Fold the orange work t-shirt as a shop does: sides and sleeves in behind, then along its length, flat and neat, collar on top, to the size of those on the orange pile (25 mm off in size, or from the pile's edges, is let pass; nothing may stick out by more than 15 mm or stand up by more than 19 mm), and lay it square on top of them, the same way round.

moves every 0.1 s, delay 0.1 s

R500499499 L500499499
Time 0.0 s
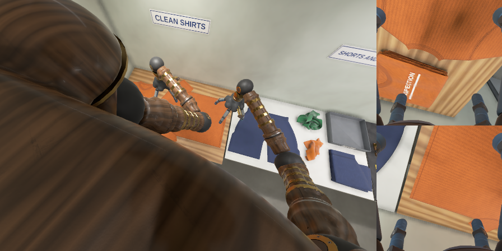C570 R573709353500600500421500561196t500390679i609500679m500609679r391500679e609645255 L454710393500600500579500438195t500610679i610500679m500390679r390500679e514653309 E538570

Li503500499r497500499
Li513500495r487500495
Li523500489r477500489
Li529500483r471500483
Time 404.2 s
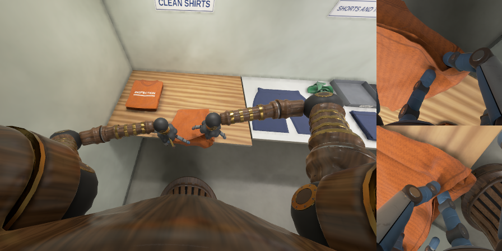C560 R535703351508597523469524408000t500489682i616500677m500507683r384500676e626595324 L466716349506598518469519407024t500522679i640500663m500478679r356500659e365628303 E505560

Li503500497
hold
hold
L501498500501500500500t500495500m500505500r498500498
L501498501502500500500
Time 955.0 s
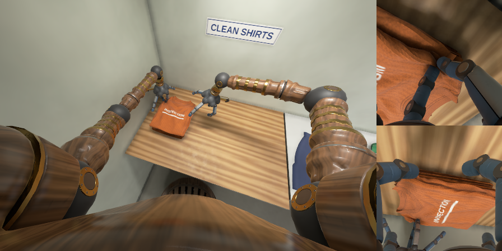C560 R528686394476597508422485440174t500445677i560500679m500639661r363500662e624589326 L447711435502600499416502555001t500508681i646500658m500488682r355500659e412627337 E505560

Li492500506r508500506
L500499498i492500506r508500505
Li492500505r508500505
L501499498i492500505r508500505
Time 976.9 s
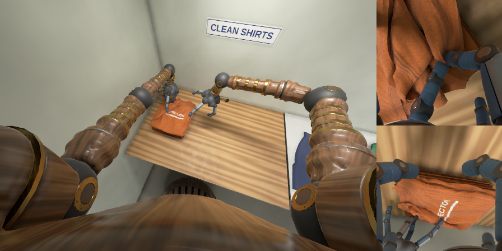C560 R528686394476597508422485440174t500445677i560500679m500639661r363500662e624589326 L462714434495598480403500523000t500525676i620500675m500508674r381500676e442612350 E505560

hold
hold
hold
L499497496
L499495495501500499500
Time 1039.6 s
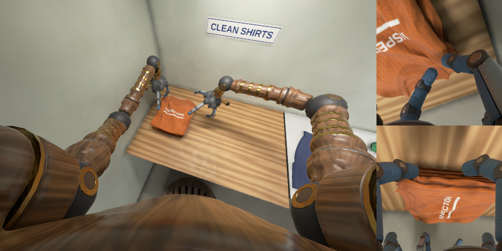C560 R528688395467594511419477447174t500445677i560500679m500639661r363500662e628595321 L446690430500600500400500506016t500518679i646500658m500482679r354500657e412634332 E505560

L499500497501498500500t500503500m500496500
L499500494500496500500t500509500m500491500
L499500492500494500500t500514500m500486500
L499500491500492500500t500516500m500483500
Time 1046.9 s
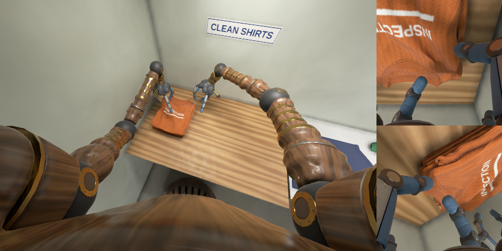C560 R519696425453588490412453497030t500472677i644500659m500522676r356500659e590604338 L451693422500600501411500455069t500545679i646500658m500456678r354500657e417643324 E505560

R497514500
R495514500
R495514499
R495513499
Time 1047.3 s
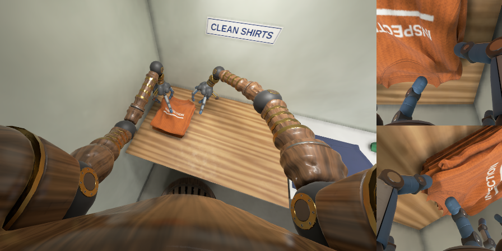C560 R517702425453588490412453498038t500471679i645500658m500528679r354500657e584607339 L451693422500600501411500455069t500545679i646500658m500456678r354500657e417643324 E505560

R496511500
R496509500 L501499499
R496508499
R496506499
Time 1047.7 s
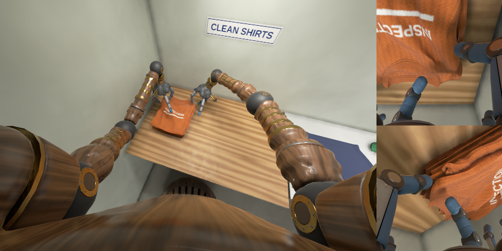C560 R515708426453588490412453498038t500471679i645500657m500528679r354500657e577609339 L451693422500600501411500455069t500545679i646500658m500456678r354500657e417643324 E505560

R497504498
R498502498
hold
hold
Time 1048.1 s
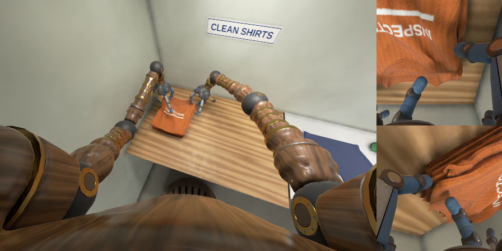C560 R514711427453588490412453498038t500471679i645500657m500528679r354500657e573610339 L451693422500600501411500455069t500545679i646500658m500456678r354500657e417643324 E505560

hold
hold
hold
R501497496
hold
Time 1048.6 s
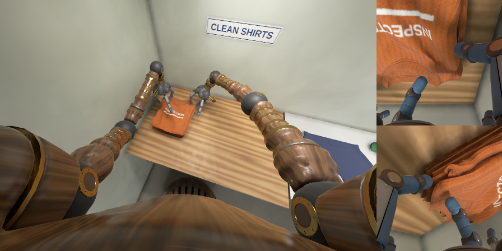C560 R514711427453588490412453498038t500471679i645500657m500528679r354500657e573610339 L451693422500600501411500455069t500545679i646500658m500456678r354500657e417643324 E505560

R501498496
hold
hold
R496498497
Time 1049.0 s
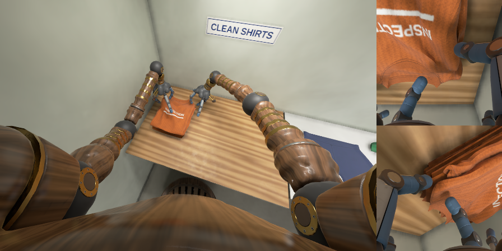C560 R514711426453588490412453498038t500471679i645500657m500528679r354500657e574610339 L451693422500600501411500455069t500545679i646500658m500456678r354500657e417643324 E505560

R492498497
R490499497
R491499496
R491498496
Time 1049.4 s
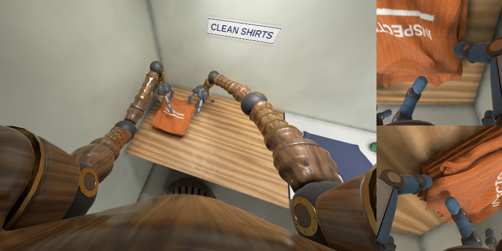C560 R511711426453588490412453498038t500471679i645500657m500528679r354500657e572610339 L451693422500600501411500455069t500545679i646500658m500456678r354500657e417643324 E505560

R492498497
R495498497
hold
hold
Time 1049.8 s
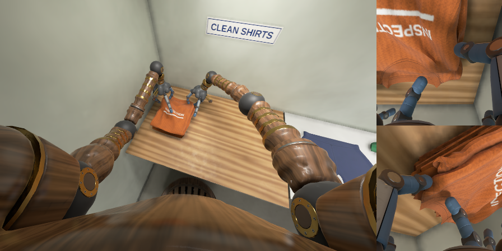C560 R507711426453588490412453497038t500471679i645500657m500528679r354500657e570610339 L451693422500600501411500455069t500545679i646500658m500456678r354500657e417643324 E505560

Rt500502500m500499500
R502499497t500505500m500495500
R502500497t500505500
R502500497t500505500m500495500
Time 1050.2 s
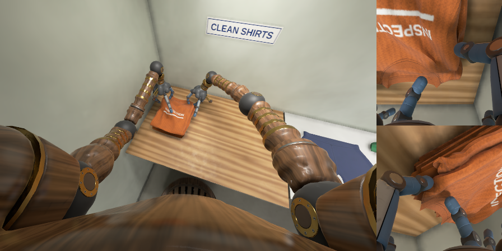C560 R507711426453588490412453498032t500475679i645500657m500526679r354500657e570610339 L451693422500600501411500455069t500545679i646500658m500456678r354500657e417643324 E505560

R502499497500500501500t500505500m500495500
R502499497t500505500m500495500
R502499497t500505500m500495500
R502499497t500505500m500495500
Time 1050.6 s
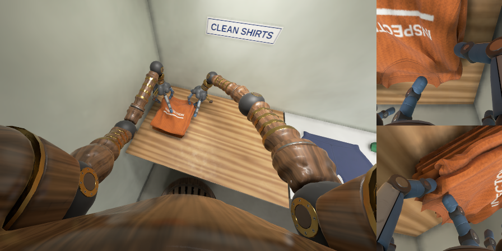C560 R508712426453587490412452498020t500481679i645500657m500520679r354500657e570611339 L451693422500600501411500455069t500545679i646500658m500456678r354500657e417643324 E505560

R502499497t500505500m500495500
R502499497500500501500t500505500m500494500
R502499497t500505500m500494500
R501500497t500505500m500494500
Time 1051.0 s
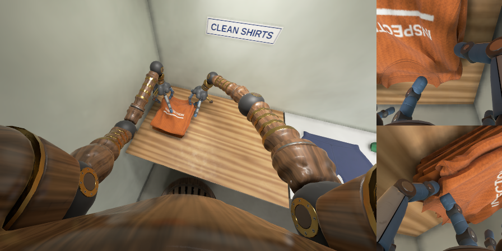C560 R508712426452587490413451498008t500487679i646500657m500514680r354500657e570611339 L451693422500600501411500455069t500545679i646500658m500456678r354500657e417643324 E505560

R501500497t500506500m500493499
Rt500506499m500492500
Rt500508500m500490500
Rt500510497m500488493r501500501
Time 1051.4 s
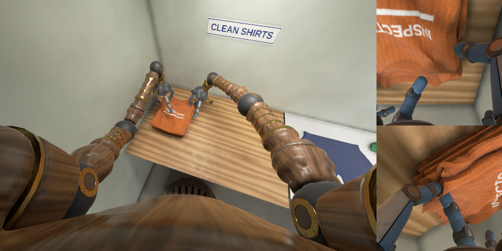C560 R509713426452587490413451498002t500491681i646500657m500512683r354500657e569611339 L451693422500600501411500455069t500545679i646500658m500456678r354500657e417643324 E505560

Rt500518489i496500503m500471484r505500504
R501499497500500501500t500527481i494500505m500457472r508500506
Rt500529480i492500506m500452469r508500506
Ri492500506r508500506
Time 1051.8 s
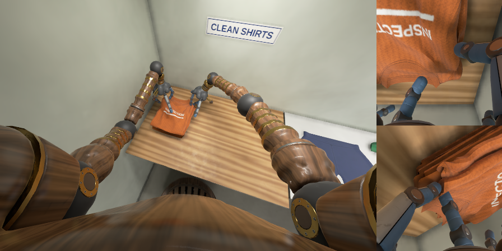C560 R509713426451587489413451498000t500491682i641500661m500510684r360500662e569611339 L451693422500600501411500455069t500545679i646500658m500456678r354500657e417643324 E505560

Rt500531479i492500506m500455468r508500506
Ri492500505r508500505
Rt500532479i492500505r508500505
R501497496i492500505r508500505
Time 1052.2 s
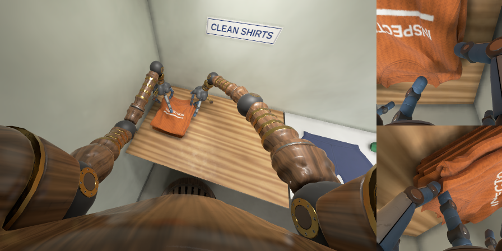C560 R509713426451587489413451498000t500490682i631500668m500509683r370500668e569611339 L451693422500600501411500455069t500545679i646500658m500456678r354500657e417643324 E505560

R501496496i493500504r507500504
R502495497i493500504r507500504
R503494497i494500504r507500504e499495502
R503493496i495500503r506500503e501495502
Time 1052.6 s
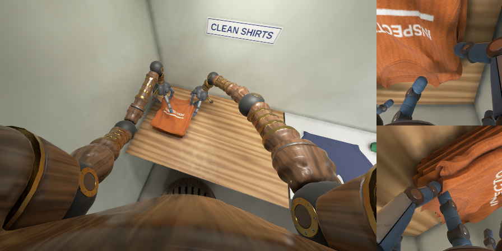C560 R509712426451587489413451498000t500490682i622500673m500509683r378500674e570611339 L451693422500600501411500455069t500545679i646500658m500456678r354500657e417643324 E505560

R504493497i494500503r505500503
R504494496
R505495496
R505495497
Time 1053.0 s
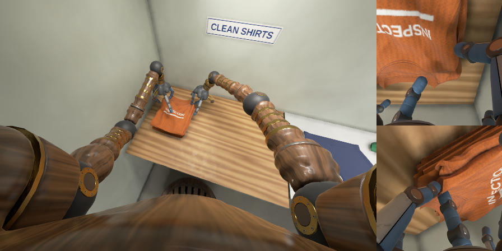C560 R510710425451587490413451498000t500490682i616500676m500509683r384500677e575610339 L451693422500600501411500455069t500545679i646500658m500456678r354500657e417643324 E505560

R505496497
R506497497
R506497496
R504498496
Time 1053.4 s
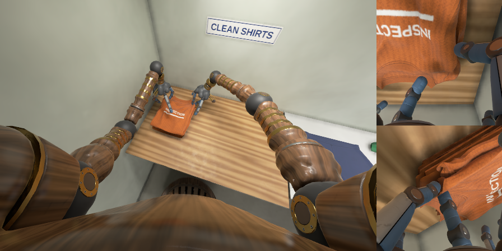C560 R513709425451587490413451498000t500490682i616500677m500509683r384500677e578610339 L451693422500600501411500455069t500545679i646500658m500456678r354500657e417643324 E505560

R504498497
hold
hold
hold
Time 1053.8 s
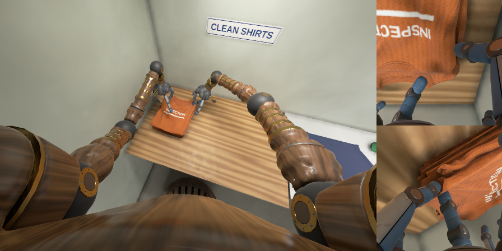C560 R514708424451587489413451498000t500490682i616500677m500509683r384500677e579610338 L451693422500600501411500455069t500545679i646500658m500456678r354500657e417643324 E505560

hold
hold
R501499498
hold
R500499498
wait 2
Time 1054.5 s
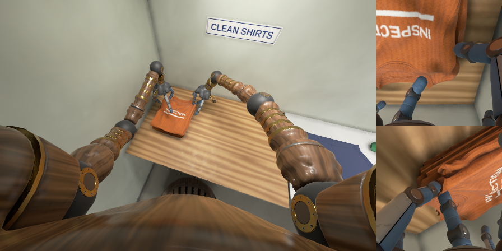C560 R514709425451587489413451498000t500490682i616500677m500509683r384500677e579610338 L451693422500600501411500455069t500545679i646500658m500456678r354500657e417643324 E505560

R500500498
R500501498
R499503497
R499503497
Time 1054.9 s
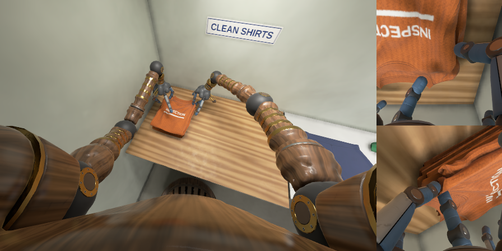C560 R513709425451587489413451498000t500490682i616500677m500509683r384500677e578610338 L451693422500600501411500455069t500545679i646500658m500456678r354500657e417643324 E505560

R499503498
R500502498
hold
R501499498
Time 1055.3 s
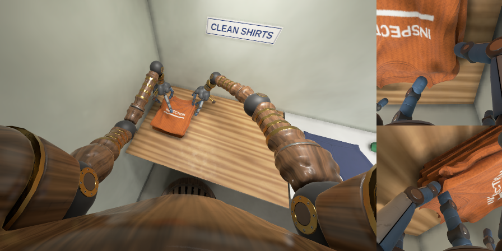C560 R513711425451586489413450498000t500490682i616500677m500509683r384500677e576611338 L451693422500600501411500455069t500545679i646500658m500456678r354500657e417643324 E505560

hold
hold
R500499498501500497500m500456469
R500501498501500495500t500522485i507500497m500469480r492500496
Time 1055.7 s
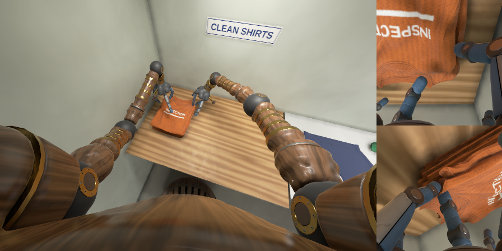C560 R513711425451587489413451498000t500490682i616500677m500509683r384500677e575611338 L451693422500600501411500455069t500545679i646500658m500456678r354500657e417643324 E505560

R501500498500500494500t500504493i517500491m500491491r483500491
R502499498500500494500t500493496i522500487m500509496r472500482
R502499497501500494500t500488499i519500487m500517499r480500485
R503499497501500494500t500488500i514500489m500515497r490500492
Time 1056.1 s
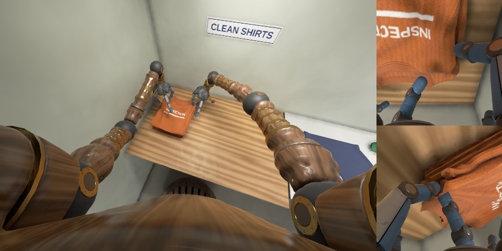C560 R513712425458590490409458497003t500488679i632500669m500510680r366500668e574609339 L451693422500600501411500455069t500545679i646500658m500456678r354500657e417643324 E505560

R504498498500500494500t500495500m500508499r495500496
R503498498500500495500m500500499
R501498498t500502500i502500498
R500498498500500499500r498500498
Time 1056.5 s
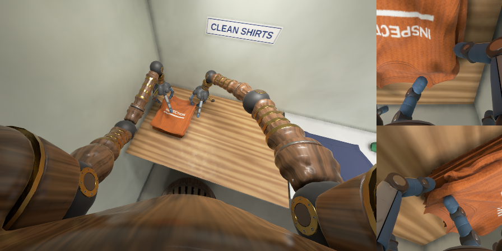C560 R515712425466594490406466497026t500478679i645500658m500523678r356500659e574607340 L451693422500600501411500455069t500545679i646500658m500456678r354500657e417643324 E505560

hold
Rm500499500
hold
hold
R501495498
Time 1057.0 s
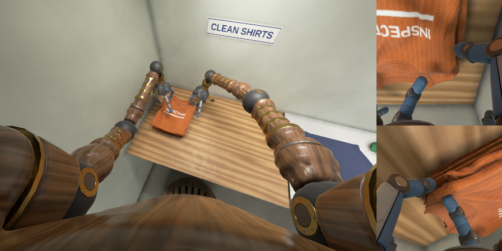C560 R515712425467594490406467497022t500479679i646500657m500521679r354500658e573607340 L451693422500600501411500455069t500545679i646500658m500456678r354500657e417643324 E505560

R502492498
R503488499e498493503
R503485499e499491504
R503483500
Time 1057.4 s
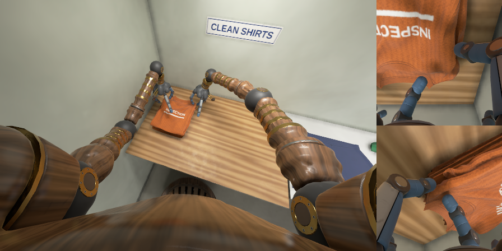C560 R515709425467594490406467497022t500479679i646500657m500521679r354500658e576606341 L451693422500600501411500455069t500545679i646500658m500456678r354500657e417643324 E505560

R504483499
R505483499
R506483499
R506486498
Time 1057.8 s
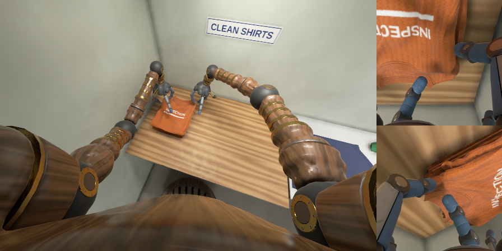C560 R517702426467594490406467497022t500479679i646500657m500521679r354500658e580602341 L451693422500600501411500455069t500545679i646500658m500456678r354500657e417643324 E505560

R504489498
R502494498
R501497498
hold
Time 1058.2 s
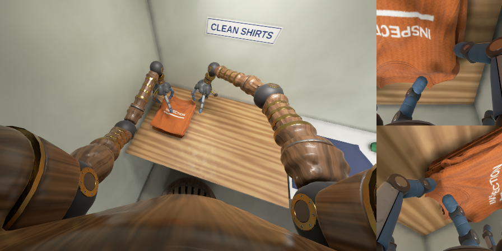C560 R518699426467594490406467497022t500479679i646500657m500521679r354500658e584600341 L451693422500600501411500455069t500545679i646500658m500456678r354500657e417643324 E505560

hold
R503497495502499501500t500497500m500503500
R506496490503498501500t500491500m500509500
R509495486504497502500t500486500m500514500
R510495484504497502500t500484500m500517501e525501492
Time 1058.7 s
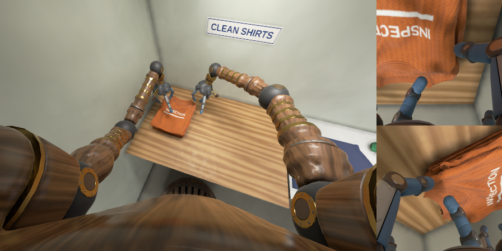C560 R520698423466594492406466494033t500473679i646500657m500526678r354500658e589600340 L451693422500600501411500455069t500545679i646500658m500456678r354500657e417643324 E505560

R511495482505496503500t500483500m500518501e529500490
R511495481506495503500t500483500m500518500
R512496479507495503500t500483500m500518500
R511497477507495504500t500483500m500518500
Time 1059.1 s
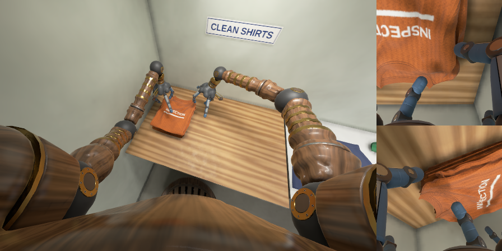C560 R524696416463593499408464485077t500451679i646500657m500547679r354500658e604600334 L451693422500600501411500455069t500545679i646500658m500456678r354500657e417643324 E505560

R511498475507495504500t500483500m500518500
R510499474507494504500t500488500m500514500e528507479
R508501474507494504500e525509478
R507504474507494504500e523511477
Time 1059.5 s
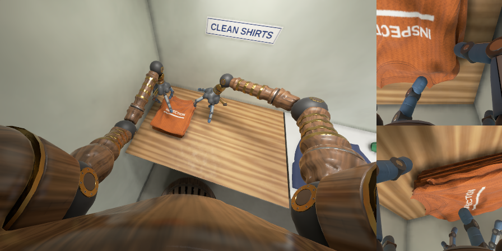C560 R528695406458591506412461473116t500432679i646500657m500567679r354500658e620602324 L451693422500600501411500455069t500545679i646500658m500456678r354500657e417643324 E505560

R505505475507495504500e520512477
R504505476507495504500e518512477
R503506477507495504500
R502507478506495503500
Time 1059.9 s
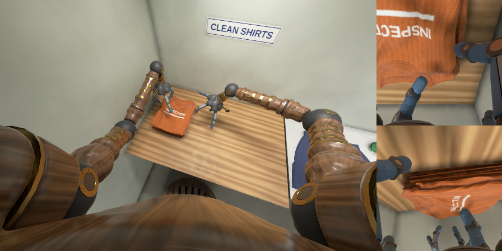C560 R530698396452587513417460462119t500431679i646500657m500569679r354500658e630607313 L451693422500600501411500455069t500545679i646500658m500456678r354500657e417643325 E505560

R501507481505496502500
R499507483504496502500
R499505486504497502500
R500504489503498502500
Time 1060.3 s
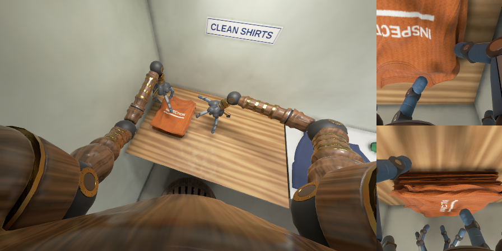C560 R530701388448584517421461453119t500431679i646500657m500569679r354500658e635612304 L451693422500600501411500455069t500545679i646500658m500456678r354500657e417643325 E505560

hold
R500500498
hold
hold
R499499499
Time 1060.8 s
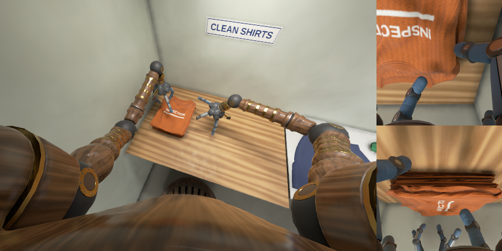C560 R530702386447583517422460451119t500431679i646500657m500569679r354500658e637614301 L451693422500600501411500455069t500545679i646500658m500456678r354500657e417643325 E505560

hold
R499500500
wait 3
Lt500492503i501500498m500506501r497500497
Li488500510r512500510
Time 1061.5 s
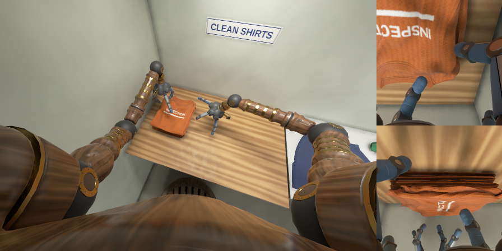C560 R530702387447583517422460452119t500431679i646500657m500569679r354500658e637614301 L451693422500600501411500455069t500545679i646500658m500456678r354500657e417643325 E505560

Lt500492502m500506501r512500510
Lt500489500i487500509m500506501r512500510
Lt500487499i487500509m500506501r513500509
Lt500486497i487500508m500506501r513500509
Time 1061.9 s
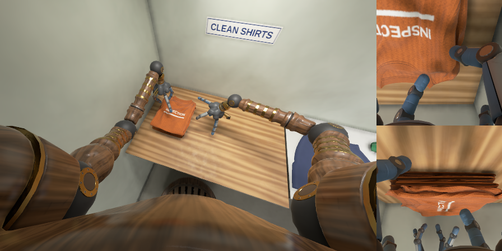C560 R530702387447583517422460452119t500431679i646500657m500569679r354500658e637614301 L451693422500600501411500455052t500534682i634500667m500462680r364500666e417643325 E505560

Li486500508m500506501r513500508
Li486500507m500506500r514500508
Li486500506m500508499r514500507
Li486500506m500509498r514500507
